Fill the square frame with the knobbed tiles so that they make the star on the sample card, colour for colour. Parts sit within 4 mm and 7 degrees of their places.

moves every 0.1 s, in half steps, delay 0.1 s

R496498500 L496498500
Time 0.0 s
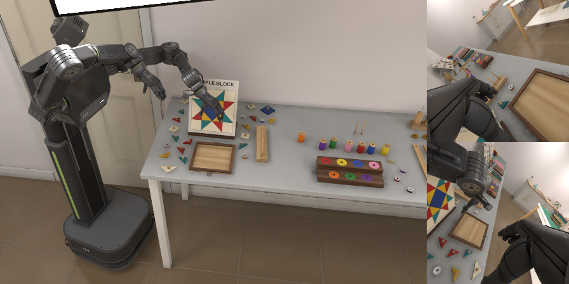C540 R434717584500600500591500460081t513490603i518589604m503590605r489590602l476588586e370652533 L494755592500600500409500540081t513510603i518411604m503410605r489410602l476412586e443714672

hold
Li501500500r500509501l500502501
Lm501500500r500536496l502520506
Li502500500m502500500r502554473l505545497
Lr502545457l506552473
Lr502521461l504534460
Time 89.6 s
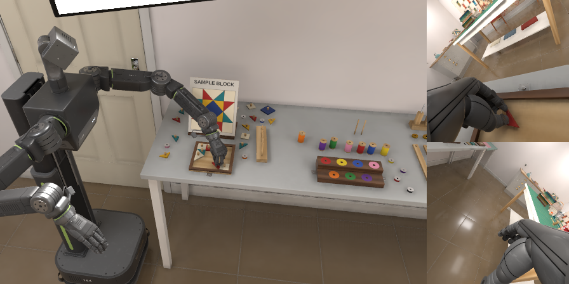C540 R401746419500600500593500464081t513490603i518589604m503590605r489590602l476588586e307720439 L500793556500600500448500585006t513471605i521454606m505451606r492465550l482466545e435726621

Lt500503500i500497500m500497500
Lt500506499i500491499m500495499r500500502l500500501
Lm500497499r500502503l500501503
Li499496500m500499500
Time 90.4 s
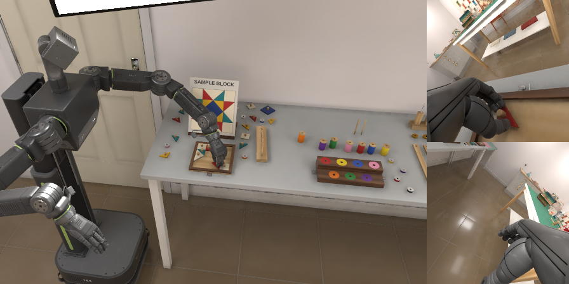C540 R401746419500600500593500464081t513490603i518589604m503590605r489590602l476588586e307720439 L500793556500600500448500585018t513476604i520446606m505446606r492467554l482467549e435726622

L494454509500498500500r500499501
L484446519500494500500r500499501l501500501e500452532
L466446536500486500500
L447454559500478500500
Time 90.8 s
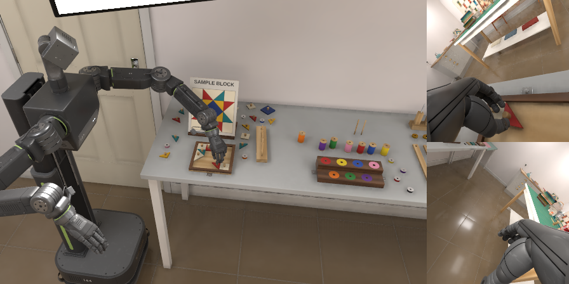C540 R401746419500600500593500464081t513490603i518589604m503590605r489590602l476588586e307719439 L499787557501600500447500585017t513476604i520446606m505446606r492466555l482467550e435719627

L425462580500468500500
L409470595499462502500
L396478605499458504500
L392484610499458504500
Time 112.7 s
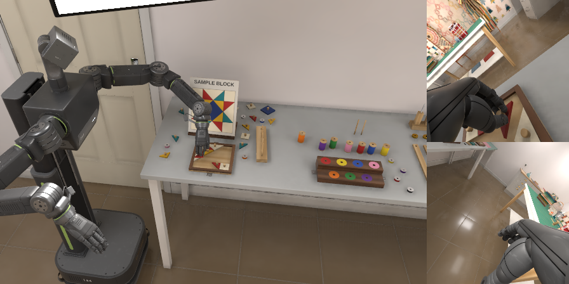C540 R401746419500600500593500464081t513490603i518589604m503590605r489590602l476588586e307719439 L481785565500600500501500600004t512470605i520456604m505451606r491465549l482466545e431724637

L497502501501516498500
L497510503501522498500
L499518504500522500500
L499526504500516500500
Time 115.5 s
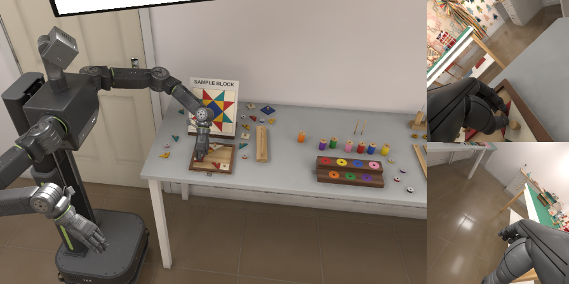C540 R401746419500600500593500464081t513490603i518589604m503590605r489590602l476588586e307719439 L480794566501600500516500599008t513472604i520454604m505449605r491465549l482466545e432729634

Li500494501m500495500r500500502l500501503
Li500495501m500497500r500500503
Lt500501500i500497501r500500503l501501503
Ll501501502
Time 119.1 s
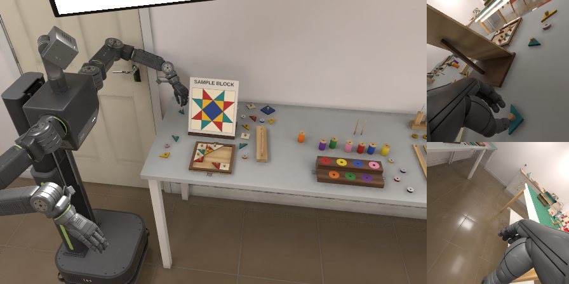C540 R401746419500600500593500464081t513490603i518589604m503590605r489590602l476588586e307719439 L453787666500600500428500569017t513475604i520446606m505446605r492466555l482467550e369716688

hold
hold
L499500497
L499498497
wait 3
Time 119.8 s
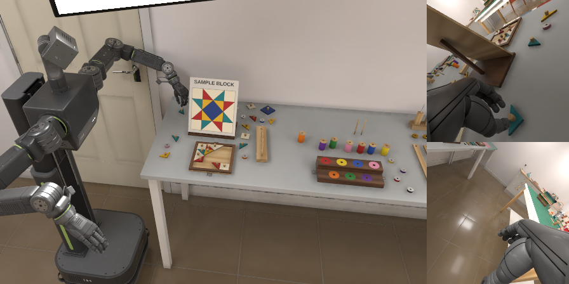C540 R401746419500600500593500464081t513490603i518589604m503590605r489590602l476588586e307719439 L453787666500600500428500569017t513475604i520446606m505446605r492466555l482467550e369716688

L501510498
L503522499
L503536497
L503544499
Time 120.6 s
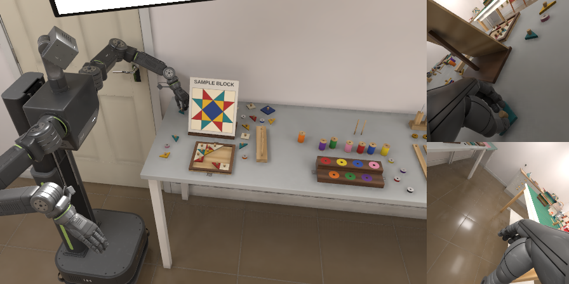C540 R401746419500600500593500464081t513490603i518589604m503590605r489590602l476588586e307719439 L453795666500600499428501569017t513475604i520446606m505446605r492466555l482467550e373717687

hold
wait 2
Lt500496500i500506500m500505500
hold
Lt500496500i500506500m500505500
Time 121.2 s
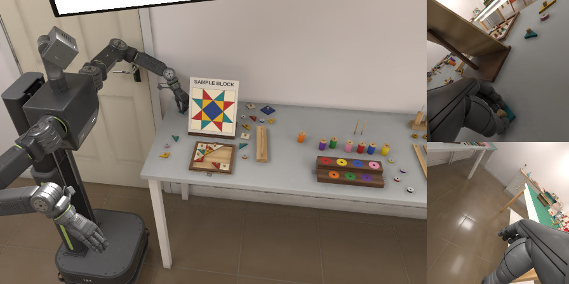C540 R401746419500600500593500464081t513490603i518589604m503590605r489590602l476588586e307719439 L453796666500600499428501569013t513474604i520449606m505448605r492466555l482467550e373717687

Lt500496500i500506500m500505500
Lt500496500i500506500m500505500
Lt500499499i500503499m500501499
Lt501494498i499503498m500502498r500500499
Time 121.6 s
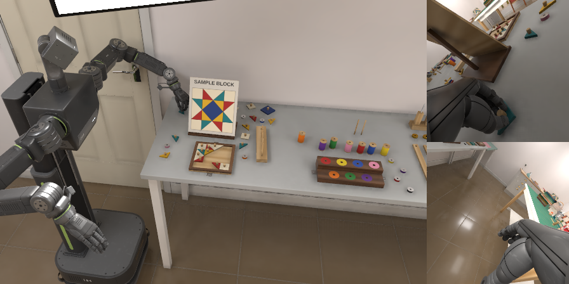C540 R401746419500600500593500464081t513490603i518589604m503590605r489590602l476588586e307719439 L453795666500600499428501569006t513471605i521454607m505452606r492466555l482467550e373717687

Lt501492498i498503498m500503498r500500497l501500498
L498498499t501493498i499500499m500502499
L498494499t501494498i500499499
L498490499i500499499r500500498l500499498
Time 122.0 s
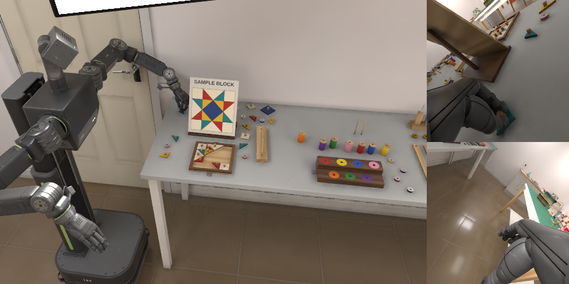C540 R401746419500600500593500464081t513490603i518589604m503590605r489590602l476588586e307719439 L453795666500600499428501569005t512471605i519456606m505452605r492466553l482467548e373717687

L500486500i500499499r500499498
L498476499i500499499
L498464499
L495450490500498500500
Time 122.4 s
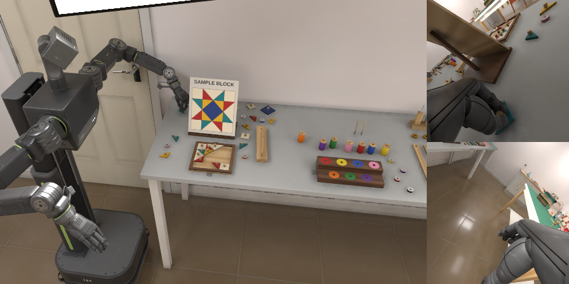C540 R401746419500600500593500464081t513490603i518589604m503590605r489590602l476588586e307719439 L453792666500600499428501569005t512471604i519456606m505452605r492465551l482466546e371717687

L492438471500496500500
L487436441500494500500
L481438411502490501500
L481448385502488501500i500499499m500503499l500500499
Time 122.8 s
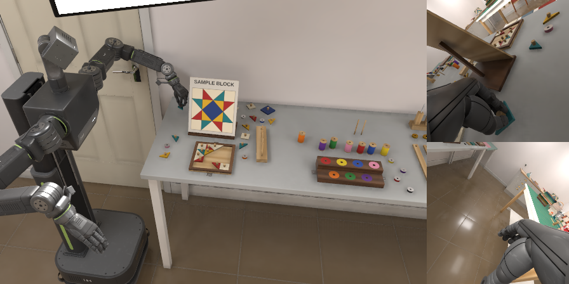C540 R401746419500600500593500464081t513490603i518589604m503590605r489590602l476588586e307719439 L452782658500600500426500567005t512471604i519457606m505452605r492465551l482466546e367716688

L481458368500486500500t501493498i500499499r500500499
L487466357500484500500t501491498i500501499m500505498
L498472353498484499500i500501499r500499498l500499499
L511478352498482499500i500501499
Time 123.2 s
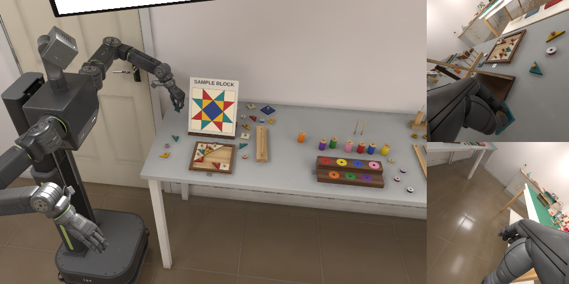C540 R401746419500600500593500464081t513490603i518589604m503590605r489590602l476588586e307719439 L450777639500600501421499562004t512471604i519457606m505452605r492465550l482466545e370715687

L529484355498482499500t502492498
L547490359498482499500e633506462
L564496366498482499500e646500446
L578500374498482499500
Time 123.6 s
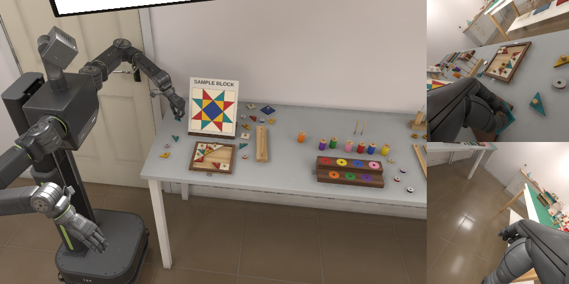C540 R401746419500600500593500464081t513490603i518589604m503590605r489590602l476588586e307719439 L454775616499600501416499554004t513471605i520457606m505452605r492464549l482465545e389716682

L589504383498482499500
L596506387501482498500
L603510392499484497500
L606512395499484497500
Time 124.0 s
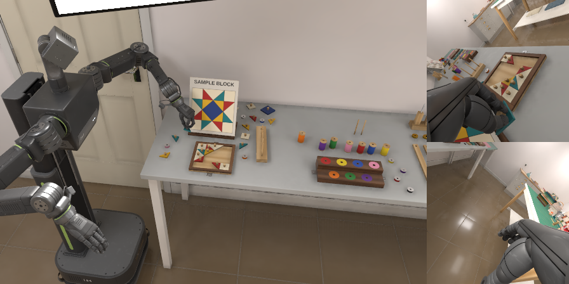C540 R401746419500600500593500464081t513490603i518589604m503590605r489590602l476588586e307719439 L469776596499600501411499545004t513471605i520457606m505452605r492464549l482465545e412717668

L610514401499484497500
L612516402499484497500e590512374
L613518405501484498500
L609520410501486498500
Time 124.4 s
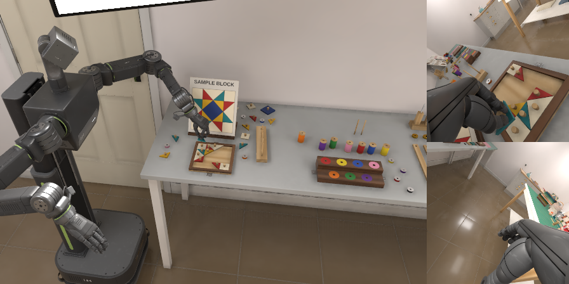C540 R401746419500600500593500464081t513490603i518589604m503590605r489590602l476588586e307719439 L487778580499600500407499538004t513471605i520457606m505452605r492464549l482465545e427719648

L604522416499486497500
L591526428499488497500
L571528444499490497500
L549528463499492497500
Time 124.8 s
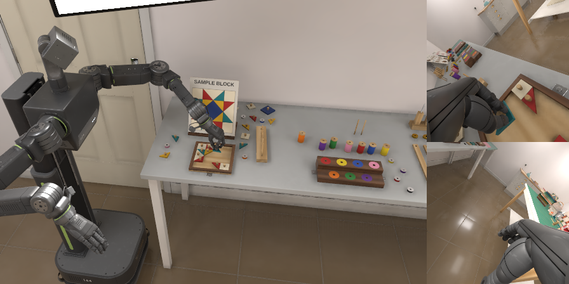C540 R401746419500600500593500464081t513490603i518589604m503590605r489590602l476588586e307719439 L503782566499600501405499531004t513471605i520457606m505452605r492464549l482465545e434723628

L530526479
L516520493t501492498i500499500
L508512501
Lt500494499m500504499
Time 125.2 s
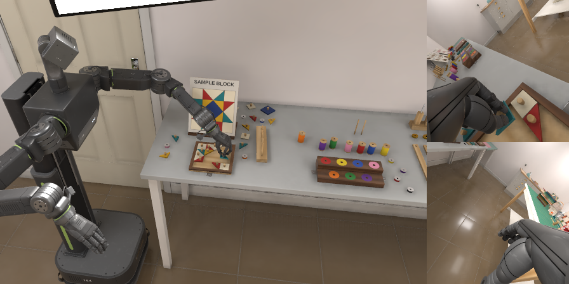C540 R401746419500600500593500464081t513490603i518589604m503590605r489590602l476588586e307719439 L508786561499600500404499529004t513471605i520457606m505452605r492464549l482465545e435726622

Lt500494498r500501501
Ll501501501
Lt501493498
hold
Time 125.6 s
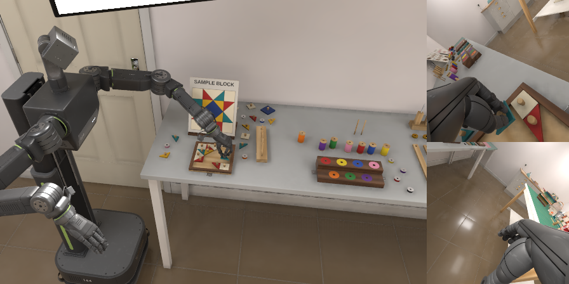C540 R401746419500600500593500464081t513490603i518589604m503590605r489590602l476588586e307719439 L509786561500600500404500529004t512471605i520457606m506452606r492465550l482466545e435726622

hold
L498498506
hold
L498498506
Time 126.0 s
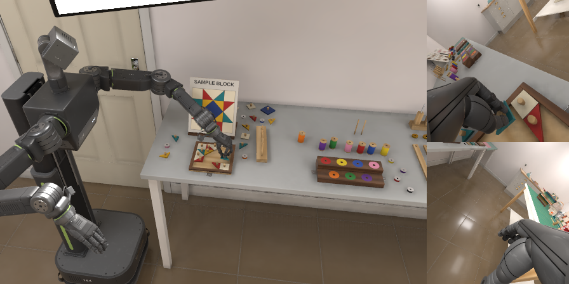C540 R401746419500600500593500464081t513490603i518589604m503590605r489590602l476588586e307719439 L509786562500600500404500528004t512471605i520457606m506452606r492465550l482466545e435726622

hold
hold
hold
L497506501500488500500
L496512499500478500500
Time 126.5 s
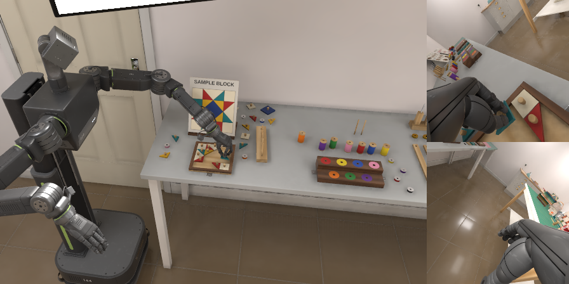C540 R401746419500600500593500464081t513490603i518589604m503590605r489590602l476588586e307719439 L509786562500600500404500527004t512471605i520457606m506452606r492465550l482466545e435726622

L496522499501478498500e501504481
L496526499
L497526501
L497522501
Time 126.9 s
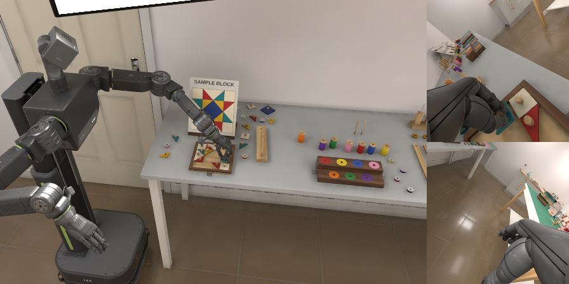C540 R401746419500600500593500464081t513490603i518589604m503590605r489590602l476588586e307719439 L508790561500600500402500518004t512471605i520457606m506452606r492465550l482466545e435727620

L499516502
L497512501
L498506499
L498504499
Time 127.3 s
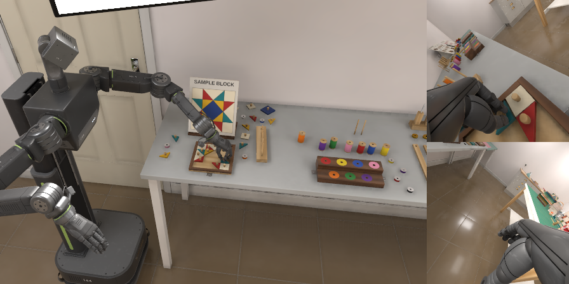C540 R401746419500600500593500464081t513490603i518589604m503590605r489590602l476588586e307719439 L508793561500600501402500518004t512471605i520457606m506452606r492465550l482466545e435728619

L501502498
hold
L500502500
hold
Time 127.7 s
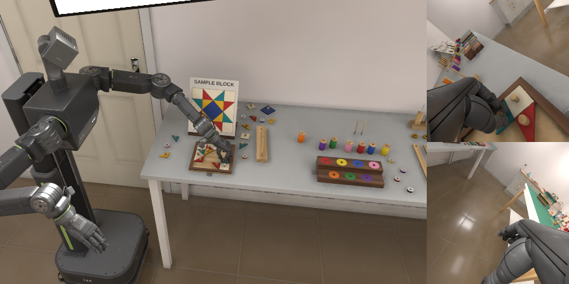C540 R401746419500600500593500464081t513490603i518589604m503590605r489590602l476588586e307719439 L509793561500600500402500518004t512471605i520457606m506452606r492465550l482466545e435729618

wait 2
Lt501496499m500502499
Lt500501500m500501500
Lm500499500
Lt500502500i500498501m500498500
Lt500502500i500497501m500497500
Lt500503500i500496501m500496500
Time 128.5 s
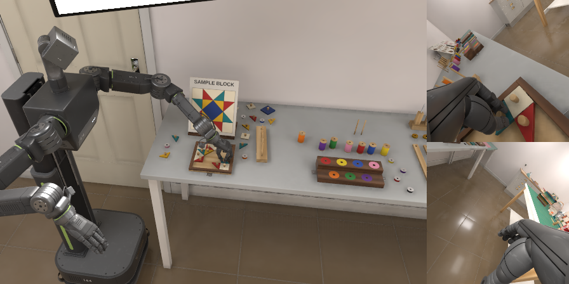C540 R401746419500600500593500464081t513490603i518589604m503590605r489590602l476588586e307719439 L509794561500600501402500518008t512474605i519456606m506451606r492465550l482466545e435729618

Lt500505500i499488500m500493500r500500502l500500501
Lt500502500i500487498l500501503
Lt501500500i500485498m500498500l500501503
Li501488497r500500502l500501503
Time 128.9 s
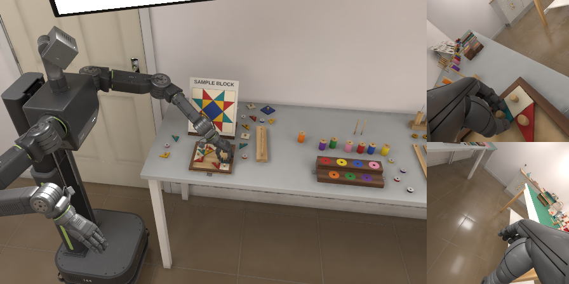C540 R401746419500600500593500464081t513490603i518589604m503590605r489590602l476588586e307719439 L509794561500600501402500518020t512477605i519444605m506444606r492465552l482467548e435729618

L497494501i501499500
L497484501i501504501r500500502
L497470503i500506502r500500502
L495456502
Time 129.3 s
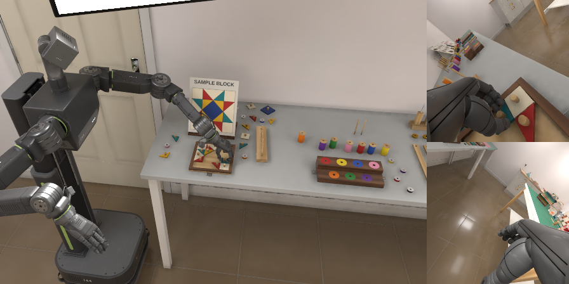C540 R401746419500600500593500464081t513490603i518589604m503590605r489590602l476588586e307719439 L509791561501600500402500518018t513476605i520444605m506445606r492466554l482468550e435728618

L485448505499496502500i500502500
L469446507499490502500r500501501
L445454515500482500500
L420462518500474500500e495470552
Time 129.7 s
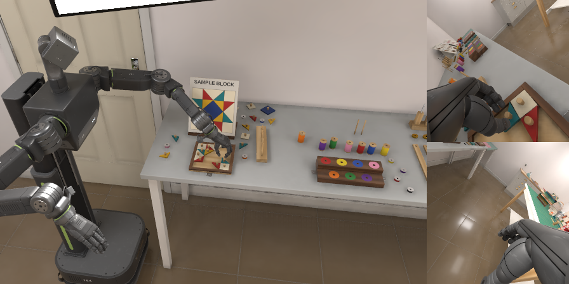C540 R401746419500600500593500464081t513490603i518589604m503590605r489590602l476588586e307719439 L505784562500600500401500514018t513476605i520446605m506445606r492466555l482468550e435724623

L396474524500466500500e491474555
L378482527499460502500e490476552
L366490529499456502500e490468541
Re503498499 L361494531499454502500e493452528
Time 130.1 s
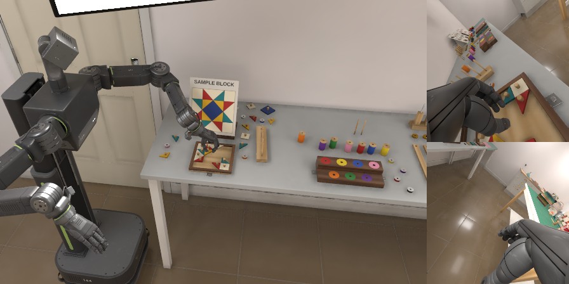C540 R401746419500600500593500464081t513490603i518589604m503590605r489590602l476588586e307720439 L487781565501600500400501493018t513476605i520446605m506445606r492467556l482468550e433720632

Re503498499 L359498530499454502500e499432508
L357502530499454502500e502406484
L359502530501454503500e502386456
L361504531503454503500e500378434
